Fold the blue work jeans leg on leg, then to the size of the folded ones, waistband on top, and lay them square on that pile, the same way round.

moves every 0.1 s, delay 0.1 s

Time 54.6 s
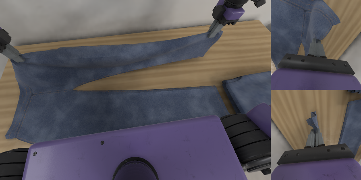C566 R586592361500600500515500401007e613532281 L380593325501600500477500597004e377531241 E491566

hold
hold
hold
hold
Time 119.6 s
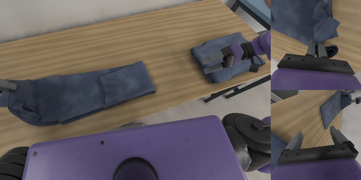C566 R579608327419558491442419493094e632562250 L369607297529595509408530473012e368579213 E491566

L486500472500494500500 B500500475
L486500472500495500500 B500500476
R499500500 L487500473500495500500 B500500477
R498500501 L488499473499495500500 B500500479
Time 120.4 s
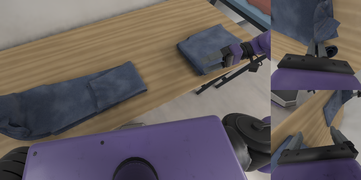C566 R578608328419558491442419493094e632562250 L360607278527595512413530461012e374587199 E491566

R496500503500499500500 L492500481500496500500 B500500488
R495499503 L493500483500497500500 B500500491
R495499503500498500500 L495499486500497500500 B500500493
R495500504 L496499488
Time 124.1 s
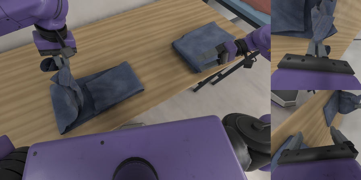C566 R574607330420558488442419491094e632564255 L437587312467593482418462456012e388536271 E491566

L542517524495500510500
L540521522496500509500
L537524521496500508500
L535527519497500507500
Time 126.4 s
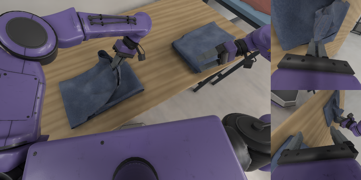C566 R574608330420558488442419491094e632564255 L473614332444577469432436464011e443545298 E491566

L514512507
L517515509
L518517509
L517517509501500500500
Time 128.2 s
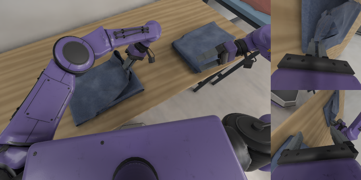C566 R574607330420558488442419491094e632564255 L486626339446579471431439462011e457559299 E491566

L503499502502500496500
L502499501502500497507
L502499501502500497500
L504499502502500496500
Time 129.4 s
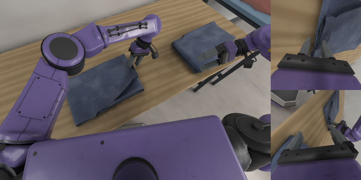C566 R574607330420558488442419491094e632564255 L496627345468593482418463456039e453558300 E491566

L518502509506500489500e493502501
L514498508506500490500
L510490506505500491500
L507484504505500492500
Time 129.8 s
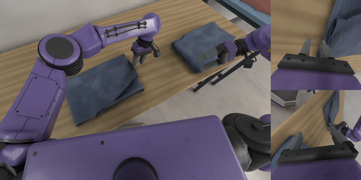C566 R574607330420558488442419491094e632564255 L502627348481598490414479453036e449559301 E491566

L503479502504500492500
L500478500504500493504
L497475499503500493500e478487500
L495474498503500494500
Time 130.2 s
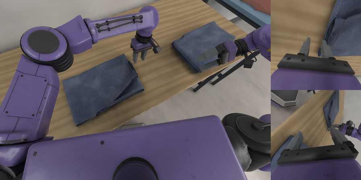C566 R574607330420558488442419491094e632564255 L503621349489599494413487452040e445555301 E491566

L491472497502500495500
L489473495502500496500
L491480496501500497500
L495489497500500498503
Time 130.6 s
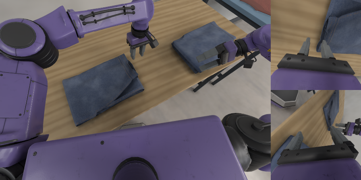C566 R574607330420558488442419491094e632564255 L500611347495600498412495452040e435548299 E491566

hold
L500500500500500500495
hold
hold
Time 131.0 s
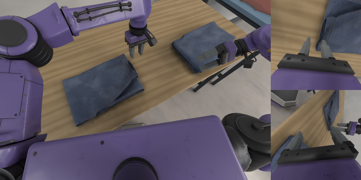C566 R574608330420558488442419491094e632564255 L500610347496600498412495452038e434548299 E491566

hold
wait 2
R494498501500499499500 L493497496
R488497502501498497496 L485495491500500499504e479496497
R481495503502497496500 L476492486501500498500e466493494
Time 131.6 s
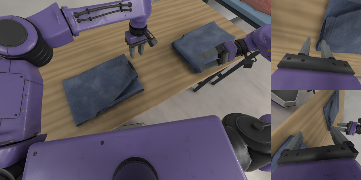C566 R574607330420558488442419491094e632564255 L500610347496600498412495452038e434547299 E491566

R477494503502497495494 L472492483501500497500e461493492
R474494504502497494504 L469491480501500497500e459492489
R473495504502497494490 L468492479501500498500e457493486
R471496504502496493500 L466492477501500498500e456494483
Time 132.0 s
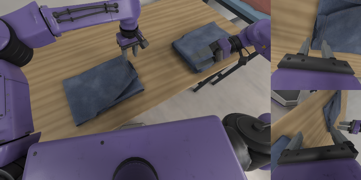C566 R567606332424563486438422488094e632566259 L491608342498600499412498452042e422545296 E491566

R468496504503496493490 L463493476501500497500e455495480
R465496504503496493500 L461494475501500497500e453497476
R464497504503496493496 L459495474501500497505e452500473
R462498504503496492500 L459496473501500497500e453502470
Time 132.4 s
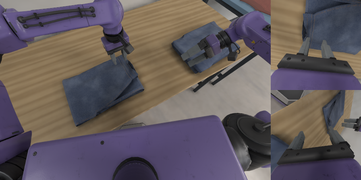C566 R555604333431570484432429482078e630569268 L477605332502600502412503452042e402543287 E491566

R461499504503495492497 L459498473501500497500e454505467
R460499504503495492500 L458499472501500497500e455507464
R459499503503495492497 L458499472501500497500e457510461
R458500503503495491500 L458500472501500497500e459512458
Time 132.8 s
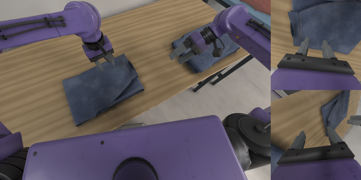C566 R544604334438576483428435476075e627572276 L465604324506600504412507452047e390544279 E491566

R457502502503495491497 L458502472501500497500e462517456
R457504502503495492500 L459505473501500497505
R458506502503495492497 L459507473501500497503
R458508501503496492500 L461510474501500497500
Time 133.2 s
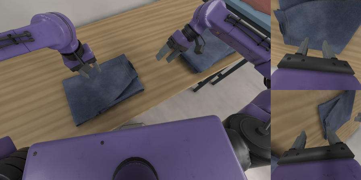C566 R527605335448583482423445469066e617576293 L449605314511599506413512453052e374552259 E491566

R459511501503496492500 L462512475501500497500
R459512500503496492500e467506532 L464513476501500497500
R460513501503496493495 L466514477501500497503
R462513500503496493500 L468515478501500498500
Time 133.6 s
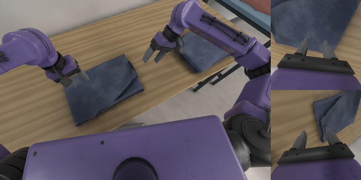C566 R515608336456588482420453464066e609576302 L438608306514599508413516453050e368558246 E491566

R464513500503496494500 L470515479501500498500
R466513499503496494500 L472515480501500498500
R469513499502497495497e468504518 L475515482
R472512499502497495500 L478514485500500498500
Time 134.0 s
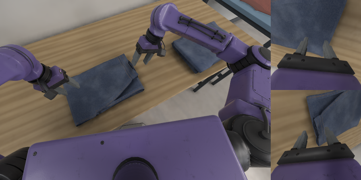C566 R501613336465592483418461458058e594577312 L426614298518598510414520453053e365568225 E491566

R476510500502498496500 L481512487500500499505
R484506500 L488508492
L494503495500500500497
hold
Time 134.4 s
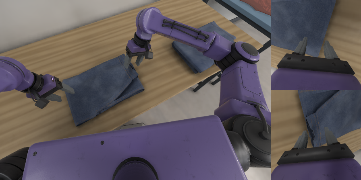C566 R494616335470594483417466455058e588578315 L421617294519598510414522453058e366572218 E491566

hold
hold
hold
hold
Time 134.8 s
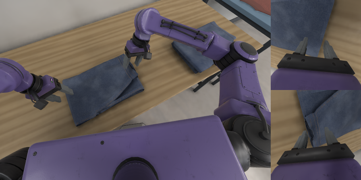C566 R493616335470594484417466455058e587578315 L420617294519598510414522453055e366572217 E491566

hold
hold
R501500500
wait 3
R502506500500500499500 L499507500500500500503
R503512500501500498505 L498513499
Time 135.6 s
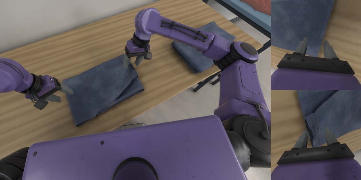C566 R493616335470594484417466455058e588578315 L420617294519598510414522453055e366572217 E491566

R504517500501500497500 L497518498500500500495
R503517500502499497497e499508499 L497518498
R503517500 L498517499
R501517499501500498500 L499516499
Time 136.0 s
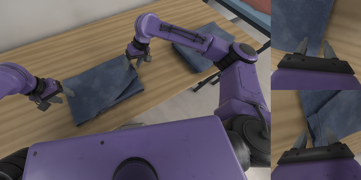C566 R494622335473595485417469454060e588580315 L420623293519598510414522453053e367573215 E491566

R501516499 L500516500
R500517498 L500516500
R498516498 L501515501
R497516497 L502515501
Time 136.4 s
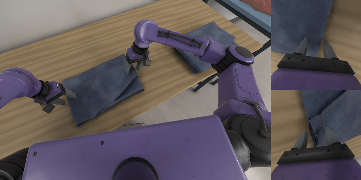C566 R495628335474595486416470455060e588582314 L419629293519598510414522453053e367574216 E491566

R496514498e497510499 L502513501
R496513497 L502511501
R497510498 L501509500
R497508498 L501507501
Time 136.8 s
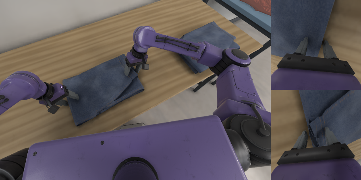C566 R493632334474595486416470455060e587585314 L420633294519598510414522453053e366573217 E491566

R498506499 L501505500
L501504500
R499504500
hold
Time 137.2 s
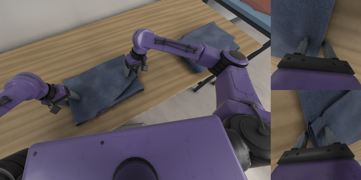C566 R493634334474596486416471454060e586586314 L420635294519598511414521454052e366573217 E491566

L501503500
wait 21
R498504499499500501496 L502503501500499499496
R498504499499500502493 L502503501501499498492
R497503499499500503500 L503503502501500497500
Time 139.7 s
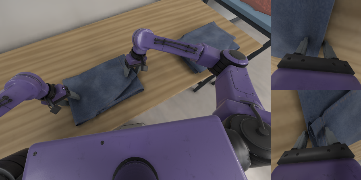C566 R493634334474596486416471455056e586586315 L420635294519598510414521453049e366573218 E491566

R497503499498500503496 L502502501502500497496
R496503499498499503500 L503503502501500497500
R497503499498499503494 L503502502501500497495
R496503499498500504500 L503503502501500496500
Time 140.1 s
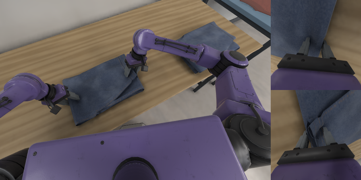C566 R492634334471594484417467455045e586587314 L421635295522597512415525454037e366574216 E491566

R497502499498500504496 L503502502502500496496
R497503499498500504500 L503503502502500496500
R498503499498500504496 L503502502502500496495
R497503499497500505500 L504503503502500495500
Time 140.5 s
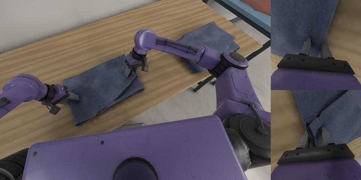C566 R491634333467593482419463455041e587587314 L421635295525596514416528454034e367574215 E491566

R497503499497500505495 L503502503503500495495
R496503499497500505500 L503503503503500495500
R497503499497500506495e502510496 L503502502503500494496
R496503499496500507500 L504502502503500494500
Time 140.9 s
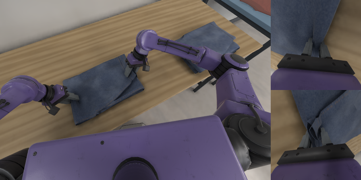C566 R490634333462590479421456457032e589589312 L422635296530594517417534455024e368576212 E491566

R497503499496500507494 L504502503504500493494
R497503499495500508500 L504503503505500492500
R497503499495500508493 L503502502505500491495
R496504499494500510500 L503502502505500489500
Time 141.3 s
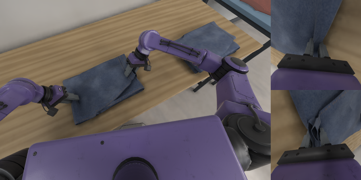C566 R489633332455586476425449459029e590591311 L423634296536591520420541457019e368577209 E491566

R496504499494500510500 L503502502505500489500
L503503502504500492500
R497505499498500504490 L503503502503499495491
R497505499499500502490 L503504502501499498500
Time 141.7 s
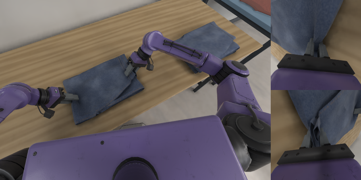C566 R489633332446579470431438462025e592594309 L424634296547585526425553460015e371579203 E491566

R498505500499500501490
R498505500499500500490
R499505500500500500490 L502503502500500499493
hold
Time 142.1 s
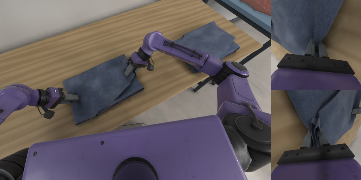C566 R489633332445578470432437463024e592594309 L424634296547584526426554459015e371579203 E491566

hold
hold
R498502500 L502500502501500499500
R498498500499500500500e498503500 L502497502501500498500
R497494499498500501500 L503492503502500496500e501498497
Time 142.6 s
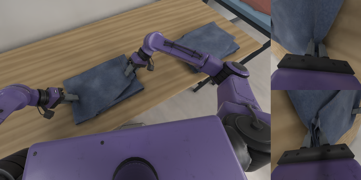C566 R489633332445578470432437462024e593595309 L424634296547584526426554460014e371579203 E491566

R497490499498500502500 L502487502502500495500
R497486499 L502484502503500495500
R496482499499500503500 L503482502503500495500
R494479498498500504500 L504480503503500494500
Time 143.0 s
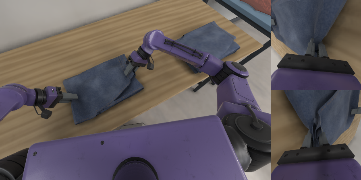C566 R488629331443576469433435463023e592594309 L425630297552581529429559461014e372579200 E491566

R493478498498500505500 L505478504504501493500
R493476497498500505500 L506475505504501493500
R493474497498500504500e497496503 L507474505504500493500
R493473497498500504500 L506473504503500494500
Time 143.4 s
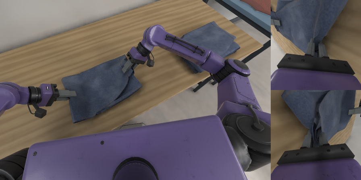C566 R486622330440573467436432465023e592592309 L426622298558575532434566464014e373580199 E491566

R494473498498500503500 L505474503503500495500
R495474499499500503500 L504474503502500496500
R497474499499500502500 L503475502
R498477499e498493503 L503477501501500498500
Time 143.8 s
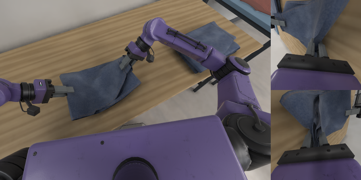C566 R484614330438571466438429466023e591590310 L428614299562571534438570466014e373581199 E491566

R499479499 L502480501
R499486499 L501487500
R500492500
hold
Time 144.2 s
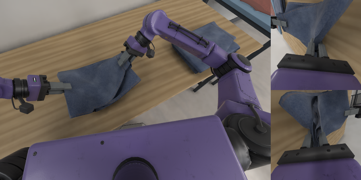C566 R483607329437570466439429466023e591587312 L429607299563570534439572466014e372580200 E491566

hold
hold
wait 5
R501497500 L500498499
R501492500e500494500 L500492499e500496500
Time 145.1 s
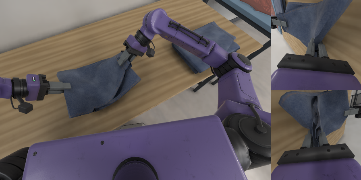C566 R483607330437570466439429467023e591587312 L429607299563570534439572467014e372580200 E491566

R501484500e500486500 L500484499e500488500
R501474499e500478500 L500474499e500480501
R501469499e500472500 L500469499e500475501
R501467499e500471500 L500468499e500473501
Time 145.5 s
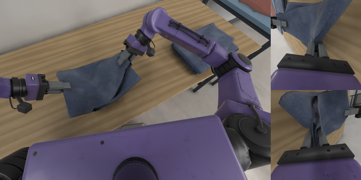C566 R483606330437570466438429467023e591587312 L429606299563570534439572467014e372581200 E491566

R500469500e500471500 L500469500e500472500
R500470500e500471500 L500470500e500471500
R500473500e501472499 L500473500e500471499
R501479500e501477499 L500479499e501474498
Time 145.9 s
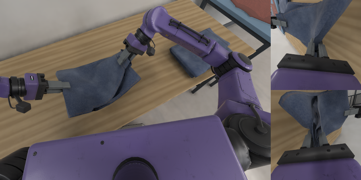C566 R483605330437570466439429466023e590587312 L429605299563570534439572467014e372581201 E491566

R501488499 Le501483498
hold
hold
hold
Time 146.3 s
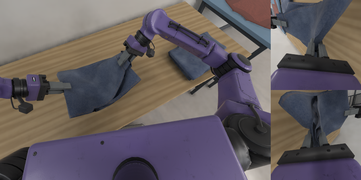C566 R483607330437570466438429467023e591587312 L429607299563570534439572467014e372581200 E491566

hold
hold
R501498500
hold
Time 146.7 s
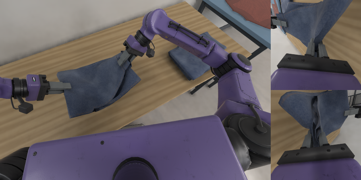C566 R483607330437570466439429467023e591587312 L429607299563570534439572467014e372581200 E491566

hold
B500500499
B500500495
B501500488
B502500479
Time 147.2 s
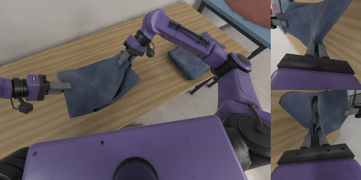C566 R483607330437570466438429466023e591587312 L429607299563570534439572467014e373581200 E491566

B502500471
R502499501 L501499501 B502500464
B503500456
B504500449
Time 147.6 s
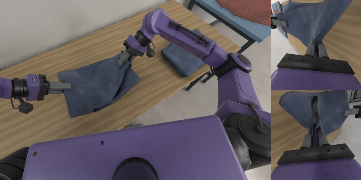C566 R483607330437570466439429466023e589587313 L429607299563570534439572467014e373581198 E491566

B505500443
R502499500 B505500437
B505500431
B505500426
